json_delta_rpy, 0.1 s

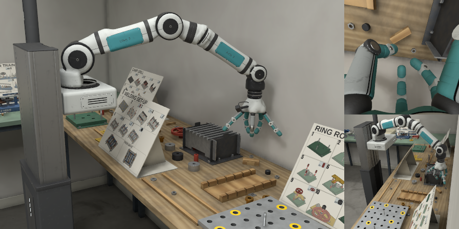R 710 -258 147, 0 0 -100, 72 69 0, 34, tips 0 -25 147, 112 -37 129, 15 21 146, -15 21 146, -111 -36 131. Base. Camera -382 -1400 654, 50 82 -27, 86 -52 1

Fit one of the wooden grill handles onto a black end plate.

{"arm": {"position": {"x": 0.6, "y": -1.3, "z": -19.1}, "rotation": {"roll": 0.0, "pitch": 0.0, "yaw": -1.0}}}
